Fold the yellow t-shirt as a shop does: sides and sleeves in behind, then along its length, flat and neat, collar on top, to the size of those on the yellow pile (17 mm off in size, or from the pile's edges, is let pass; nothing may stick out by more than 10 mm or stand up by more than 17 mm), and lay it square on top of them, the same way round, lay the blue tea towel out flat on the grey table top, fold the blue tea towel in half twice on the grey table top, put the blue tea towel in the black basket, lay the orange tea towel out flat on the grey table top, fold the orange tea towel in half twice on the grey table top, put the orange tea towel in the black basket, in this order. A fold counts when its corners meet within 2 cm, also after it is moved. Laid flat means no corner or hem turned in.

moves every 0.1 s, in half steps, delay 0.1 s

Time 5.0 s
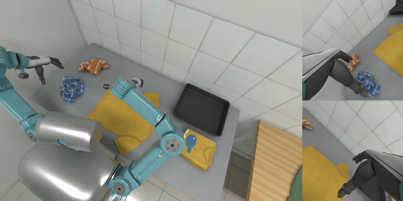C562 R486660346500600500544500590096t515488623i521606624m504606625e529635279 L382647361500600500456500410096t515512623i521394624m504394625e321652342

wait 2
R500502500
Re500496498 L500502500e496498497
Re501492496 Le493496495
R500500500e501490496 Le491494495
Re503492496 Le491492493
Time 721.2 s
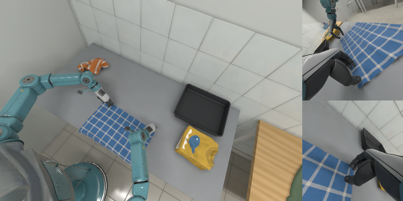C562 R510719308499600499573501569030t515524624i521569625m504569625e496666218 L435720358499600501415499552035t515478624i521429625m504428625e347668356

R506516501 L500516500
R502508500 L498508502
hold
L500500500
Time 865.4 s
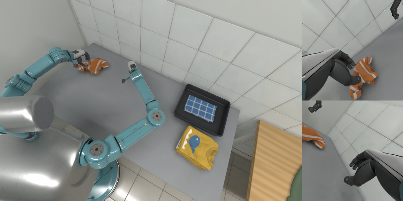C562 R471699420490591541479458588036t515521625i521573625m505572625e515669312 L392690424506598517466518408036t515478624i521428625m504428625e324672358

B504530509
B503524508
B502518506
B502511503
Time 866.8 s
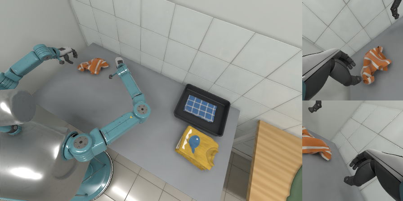C562 R452699426488591540476458588036t515521625i521573625m505572625e496669321 L372690428505598517469518407038t515479624i521426625m504427625e304672360

L497506506496486499500
L497510506496482501500
L497512508496478501500
L495514509496474499500
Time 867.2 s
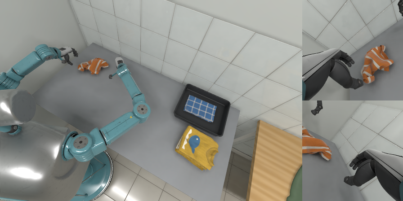C562 R452699426488591540476458588036t515521625i521573625m505572625e496669321 L372691429504599515478516404059t515490624i521416625m504416625e306672361

L495516509494474499500
L495518507494474501500
L497518508494474501500
L497518508494474501500
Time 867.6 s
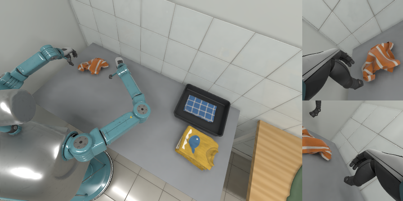C562 R452699426488591540476458588036t515521625i521573625m505572625e496669321 L371694430501599512497512401059t515490624i521416625m504416625e311672361

L497518508496472499500
L499520506496472499500
L497522506494474501500
L499520506494476501500
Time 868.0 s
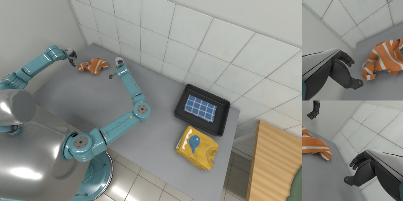C562 R452699426488591540476458588036t515521625i521573625m505572625e496669321 L370698432500600508517508402059t515490624i521416625m504416625e317672361

L499520506496478499500
L497522506496480499500
L497526506494482499500
L499528504494484497500
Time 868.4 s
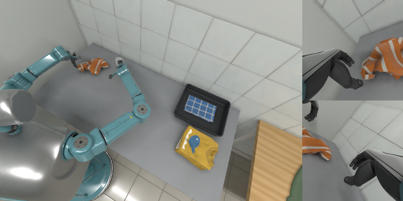C562 R452698426488591540476458588036t515521625i521573625m505572625e496669321 L370703433499600503533504406059t515490624i521416625m504416625e324672361

L499530504496484497500
L500532502498490500500
L500534500500496500500
L500532500
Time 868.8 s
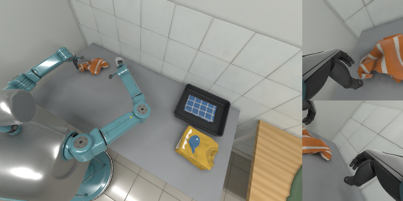C562 R452699426488591540476458588036t515521625i521573625m505572625e496669321 L369709433500600500543500410059t515490624i521416625m504416625e328674361

L500526500
L500518500500500500500
L500512500
hold
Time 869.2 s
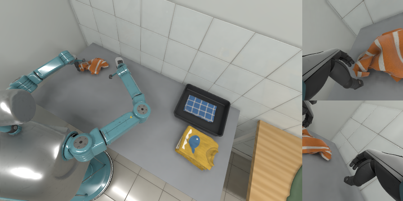C562 R452699426488591540476458588036t515521625i521573625m505572625e496669321 L369715433500600500543500410059t515490624i521416625m504416625e328677360

hold
hold
Lt500493500i500506500m500505500
L502500500
Lm500505500
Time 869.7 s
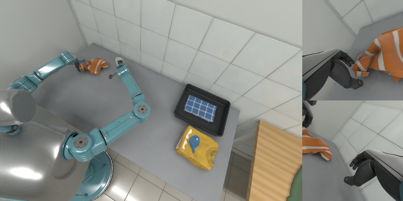C562 R452699426488591540476458588036t515521625i521573625m505572625e496669321 L369716433500600500543500410058t515489624i521417625m504417625e328677360

L502502502t500496500i500505500m500505500
L502502502t500496500i500505500m500505500
Lm500505500
L502500500t500496500i500504500m500505500
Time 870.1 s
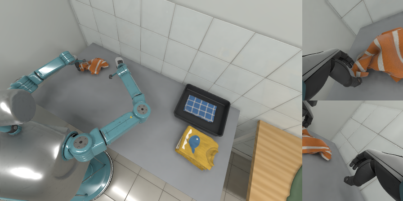C562 R452699426488591540476458588036t515521625i521573625m505572625e496669321 L370716434500600500543500410044t515482624i521424625m504424625e328677360

L502502500t500496500i500504500m500505500
Lt500496500i500504500m500505500
L502500500t500496500i500504500m500505500
Lt500496500i500504500m500505500
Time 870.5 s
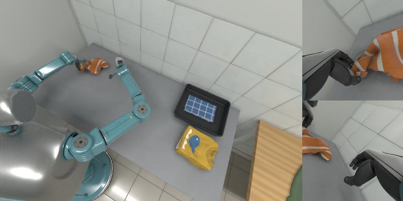C562 R452699426488591540476458588036t515521625i521573625m505572625e496669321 L370716434500600500543500410034t516478624i521429625m504430625e329677360

Lt500496500i500504500m500505500
Lt500495500i500504500m500505500
Lt499495500i500504500m500505500
Lt499495500i501504500m500505500
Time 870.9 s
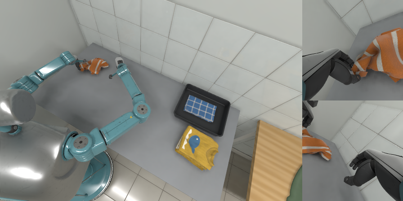C562 R452699426488591540476458588036t515521625i521573625m505572625e496669321 L370716434500600500543500410024t516474625i521433625m504436625e329677360

Lt500495500i501504500m500505500
Lt500495500i500504500m500505500
Lt500495500i500504500m500505500
Lt500495500i500504500m500505500
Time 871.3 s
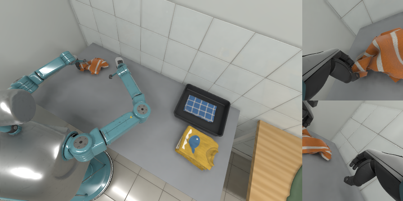C562 R452699426488591540476458588036t515521625i521573625m505572625e496669321 L370716434500600500543500410013t515468625i521438625m504441625e329677360

Lt500495500i500504500m500505500
Lt500494500i500505500m500505500
Lt500494500i500505500m500506500
Lt500494500i500505500m500506500
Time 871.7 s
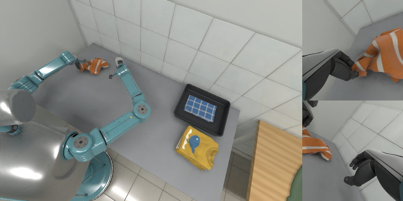C562 R452699426488591540476458588036t515521625i521573625m505572625e496669321 L370716434500600500543500410002t515462625i521443625m504447626e329677360

Lt500492499i500506499
Lt500495499i500507499
Lt500497499i500507499
Lt501488496i499507497m501506497
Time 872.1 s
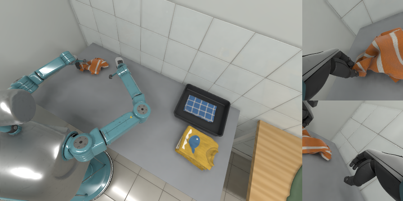C562 R452699426488591540476458588036t515521625i521573625m505572625e496669321 L370716434500600500543500410000t515461626i522445626m504450627e329677360

Lt502479493i498512495m501508496
Lt503472489i498515493m501510495
L500490500e495490503
L502476500504502503500e493484505
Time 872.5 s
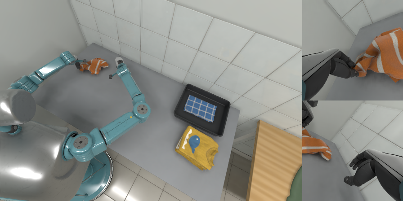C562 R452699426488591540476458588036t515521625i521573625m505572625e496669321 L370716434500600500543500410000t516460626i522446626m504452626e329677360

L504456499508504503500
L508440497510506503500
L510432498510508503500
L513432496509510505500
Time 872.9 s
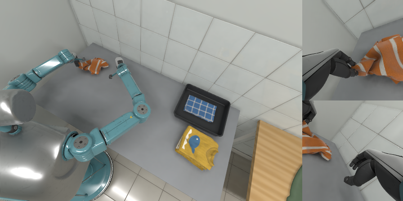C562 R452698426488591540476458587036t515521625i521573625m505572625e496669321 L371708434498600505541505409000t515458625i525447626m504457624e327673361

L517434494511510506500
L521434493512510504500
L525436492510512503500
L525438492510512503500
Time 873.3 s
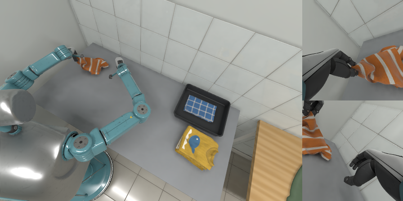C562 R452699426488591540476458588036t515521625i521573625m505572625e496669321 L375693433496599513534514407000t515458625i525447626m504457624e327668362

L521454493508508503500i495515493
L517468494506506503500
L508486497
hold
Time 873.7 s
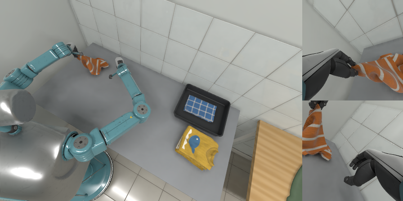C562 R452698426488591540476458588036t515521625i521573625m505572625e496669321 L379683432494598519528520406000t515458625i524446626m504457624e329663362

L500500500
hold
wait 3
Rt500495500i500504501m500505500 L500498500502502500500
R502498498500500502500t500490500i500509501m500510500 L502494500
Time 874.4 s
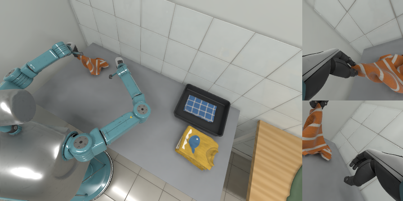C562 R452699426488591540476458588036t515521625i521573625m505572625e496669321 L380682431494598519527520406000t515457625i524446626m504457624e330663362

R503496494497500504500i500509500 L502488498502504498500
R505494493497500506500 L507480497504508499500e488488502
R505490491497500510500 L507472495508512501500
R508488489494500511500 L509466493508514501500
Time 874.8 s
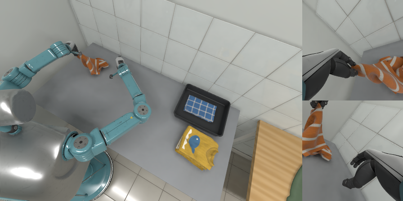C562 R453698425485591539477459588054t515512625i521582625m504582626e497668320 L381679431495597523522523405000t515457625i524446626m504457624e328662362

R508488485494500513500 L511460494508518499500
R509488483494500515500 L511456494510520499500
R509488483494500515500 L511456492512518502500
R506488485492500515500 L513458492510518501500
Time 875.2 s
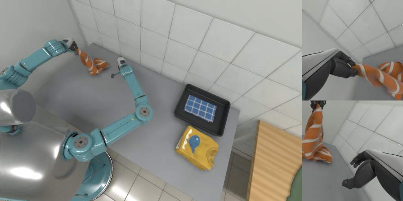C562 R454695421476590535482460590055t515512625i521582625m504582626e499667317 L383670430498595530510530405000t515457625i524446626m504457624e325660363

R504486484492500515500 L513458492510520499500
R502484486494500515500 L514458490510520499500
R502486486494500515500 L514458490510518499500
R500488486494500515500 L515458492510518499500
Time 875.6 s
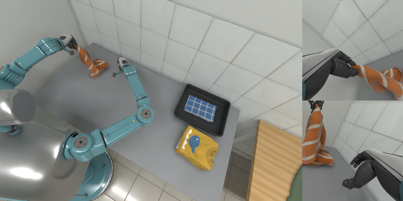C562 R455692418466589530486463592055t515512625i521582625m504582626e501667315 L386661428503593537496537407000t515457625i524446626m504457624e322657363

R498486486494500515500 L515460492512520500500
R496486487491500517500 L514460490512520500500
R496488487491500517500 L514460488512518498500
R498486488493502519500 L514460488513518496500e484488500
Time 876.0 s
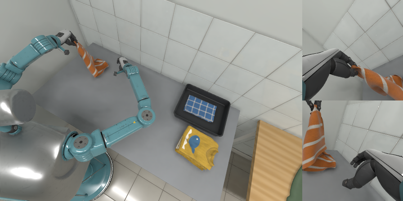C562 R454689415455586525490467594055t515512625i521582625m504582626e502666313 L389652427509589544484545412000t515457625i524446626m504457624e320656363

R496486485493502519500 L514460486513518494500
R494486485493500519500 L513462484513518494500
R494486485493500519500 L513464484511518496500
R496486485493500519500 L513464482511518496500
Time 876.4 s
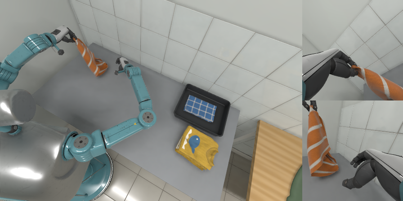C562 R452686412444580522495471596055t515512625i521582625m504582626e503667311 L393644424518584551474554420000t515457625i524446626m504457624e317654363

R496486485493500519500 L513460480513518494500
R494486485493500519500 L513462480513518494500
R492488485493500519500 L513466482513516496500
R494488487493500517500 L513470484510516498500
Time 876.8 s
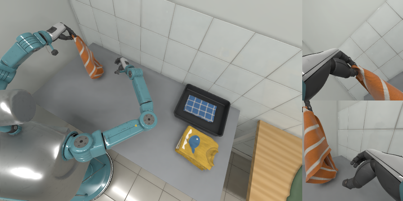C562 R451682408433572518499475597055t515512625i521582625m504582626e504667309 L396635420528579555466562429000t515457625i524446626m504457624e315654363

R498490490494500513500 L510476485508512497500
R497494492497500510500 L506482489507510497500
R497496493497500506500 L505488493505506497500
R499498496499500504500 L503492496502504498500
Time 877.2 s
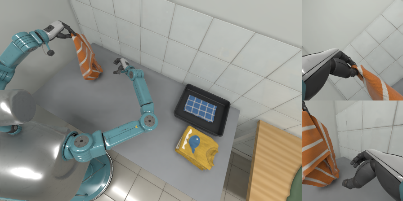C562 R450680406427566516502479598055t515512625i521582625m504582626e505668307 L398630417534575557462567436000t515457625i524446626m504457624e313653363

hold
R500500500
hold
hold
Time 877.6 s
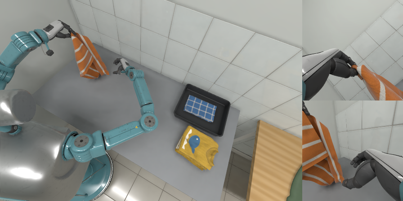C562 R450680406426565516502479598055t515512625i521582625m504582626e505668306 L398630417535574557461567437000t515457625i524446626m504457624e313653363

hold
hold
hold
hold
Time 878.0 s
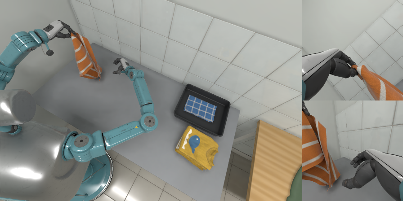C562 R450680406426565516502479598055t515512625i521582625m504582626e505668306 L398630417535574557461567437000t515457625i524446626m504457624e313653363

hold
hold
hold
hold
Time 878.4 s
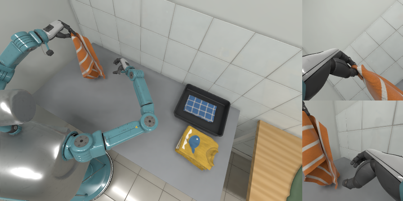C562 R450680406426565516502479598055t515512625i521582625m504582626e505668306 L398630417535574557461567437000t515457625i524446626m504457624e313653363

hold
hold
hold
hold
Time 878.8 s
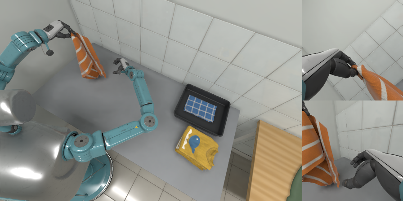C562 R450680406426565516502479598055t515512625i521582625m504582626e505668306 L398630417535574557461567437000t515457625i524446626m504457624e313653363

hold
hold
hold
hold
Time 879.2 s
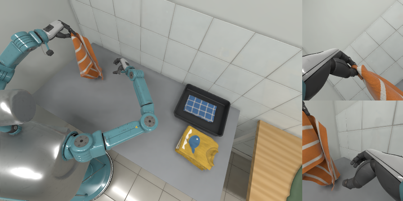C562 R450680406426565516502479598055t515512625i521582625m504582626e505668306 L398630417535574557461567437000t515457625i524446626m504457624e313653363

hold
hold
hold
hold
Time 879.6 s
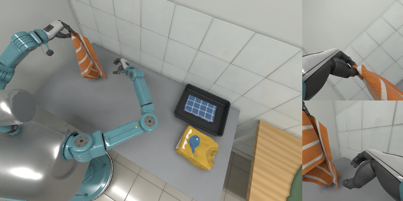C562 R450680406426565516502479598055t515512625i521582625m504582626e505668306 L398630417535574557461567437000t515457625i524446626m504457624e313653363

hold
hold
hold
hold
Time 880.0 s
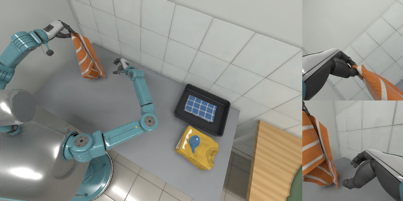C562 R450680406426565516502479598055t515512625i521582625m504582626e505668306 L398630417535574557461567437000t515457625i524446626m504457624e313653363

hold
hold
hold
hold
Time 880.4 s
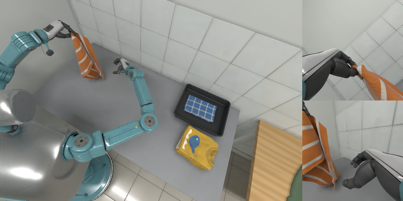C562 R450680406426565516502479598055t515512625i521582625m504582626e505668306 L398630417535574557461567437000t515457625i524446626m504457624e313653363

hold
hold
hold
hold
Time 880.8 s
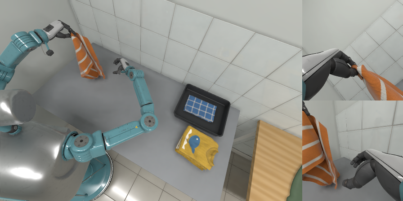C562 R450680406426565516502479598055t515512625i521582625m504582626e505668306 L398630417535574557461567437000t515457625i524446626m504457624e313653363

hold
hold
hold
hold
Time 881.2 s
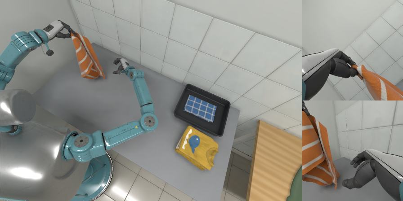C562 R450680406426565516502479598055t515512625i521582625m504582626e505668306 L398630417535574557461567437000t515457625i524446626m504457624e313653363

hold
hold
R498502500500502502500 L500496500
R496506499499502504500t500498500i500502500m500502500 L500490500
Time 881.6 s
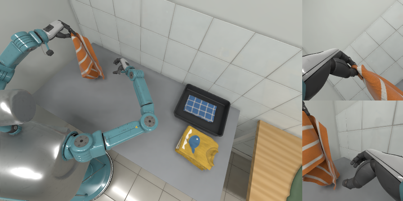C562 R450680406426565516502479598055t515512625i521582625m504582626e505668306 L398630417535574557461567437000t515457625i524446626m504457624e313653363

R496514497499504508500 L500480498502500498500
R495520495499504510500e503502490 L500470498504500499500
R493524495498506512500 L500464498504500499500
R492524497498506512500 L500462498504500499500
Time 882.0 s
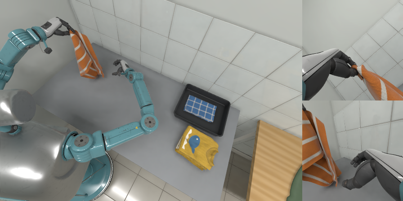C562 R448683405423561517506480598058t515510625i521584625m504584626e506669305 L398625417536573558462569438000t515457625i524446626m504457624e314651363

R490526497498506514500 L500462500505500497500
R490526497498506514500 L500462500
R490526497498506514500 L500462500504498499500e505472497
R490526497498506514500 L500460498504498499500
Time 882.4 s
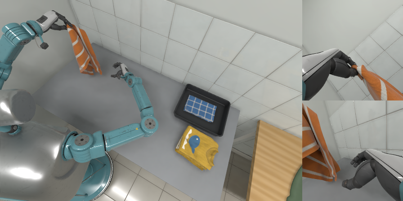C562 R446688405418553520512482598059t515510625i521584625m504584626e506672303 L398617417537571560463571440000t515457625i524446626m504457624e315647362

R492526497498506514500 L500462498505500497500
R492524497500506512500 L500462498
R490524497500504512500 L500464500504500499500
R491522495498504512500 L500468500504500499500
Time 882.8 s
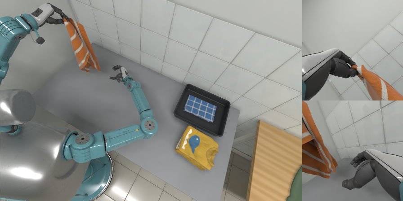C562 R444693404414545523518484597059t515510625i521584625m504584626e506675301 L398608416538569562464573441000t515457625i524446626m504457624e317642361

R494516497499504508500 L500476500
R496508497499502506500 L500484500502500498500
R498504500
L500498500
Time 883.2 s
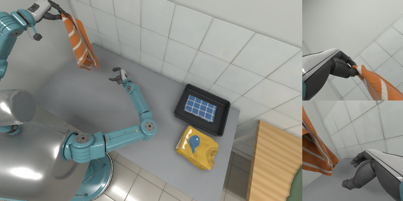C562 R443696403412540525521487597059t515510625i521584625m504584626e506678300 L398604416538567564465574443000t515457625i524446626m504457624e318639361

hold
R500500500
hold
hold
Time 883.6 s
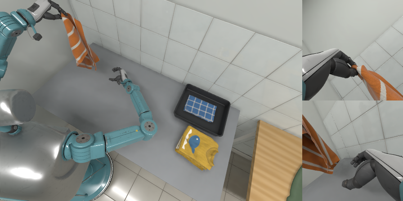C562 R443696403412540525521487597059t515510625i521584625m504584626e506678301 L399604416538567564465574443000t515457625i524446626m504457624e318639361

hold
hold
hold
hold
